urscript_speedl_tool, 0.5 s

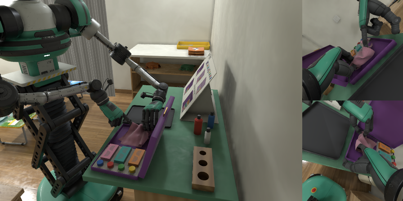R -178 533 814, -11 97 19, 90 18 -40, 26, tips 48 49 115, 25 138 103, 5 40 64, -10 38 58, -21 38 54. L -24 522 767, -8 83 -56, 44 53 73, 0, tips 17 -44 121, 21 -58 125, 4 -57 125, -13 -53 121, -28 -55 109. Base. Camera 1358, -1 45 90, 100 2 0

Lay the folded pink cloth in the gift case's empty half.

speedl(in_tool([0.009, -0.018, 0.006, -0.01, -0.11, -0.07]), a=5) # right
rq_move(188) # right
set_thumb([0.000, 0.000, 0.000]) # right
set_index([0.000, 0.000, 0.000]) # right
set_middle([0.000, 0.000, 0.000]) # right
set_ring([0.000, 0.000, 0.000]) # right
set_little([0.000, 0.000, 0.000]) # right
speedl(in_tool([0.017, 0.006, -0.012, -0.26, 0.05, 0.05]), a=5) # left
rq_move(255) # left
set_thumb([0.000, 0.000, 0.000]) # left
set_index([0.000, 0.000, 0.000]) # left
set_middle([0.000, 0.000, 0.000]) # left
set_ring([0.000, 0.000, 0.000]) # left
set_little([0.000, 0.000, 0.000]) # left
set_base([0.000, 0.000, 0.000])
